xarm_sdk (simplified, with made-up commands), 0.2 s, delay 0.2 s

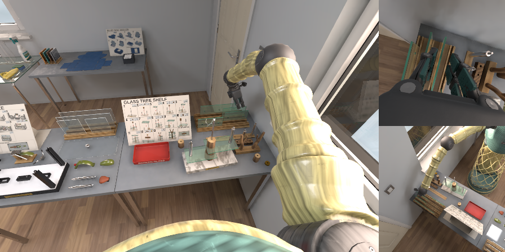R 866 -712 166, -11 -41 -91, -97 26 0, 31. Base. Head -23 45. Camera 126 -33 893, 65 -27 -71, -38 -92 0
arm.set_servo_cartesian([866.4, -711.9, 166.2, -179.9, -25.2, -105.2])
arm.set_gripper_position(238)
base.move(0.0, 0.0, 0.0)
head.move(-22.6, 44.8)

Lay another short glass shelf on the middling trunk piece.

arm.set_servo_cartesian([866.0, -711.1, 145.4, -180.0, -25.2, -105.2])
head.move(-22.5, 44.8)
